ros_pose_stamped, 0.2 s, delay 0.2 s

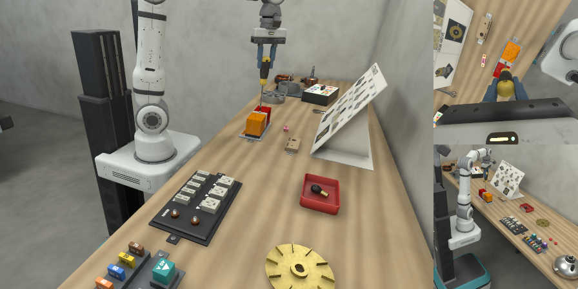R 393 238 260, 0 0 -100, -85 -53 0, 31. Base. Camera 609 -700 423, -34 82 -46, 91 40 3
pose: {position: {x: 0.3927, y: 0.2385, z: 0.2602}, orientation: {x: -0.873, y: 0.487, z: -0.001, w: 0.002}}
gripper: {position: 0.0309}
base: {forward: 0.0000, left: 0.0000, turn_left: 0.000}

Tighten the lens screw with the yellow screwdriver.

pose: {position: {x: 0.3938, y: 0.2371, z: 0.2612}, orientation: {x: -1.000, y: 0.030, z: -0.002, w: -0.001}}
gripper: {position: 0.0000}
base: {forward: 0.0001, left: 0.0000, turn_left: 0.000}
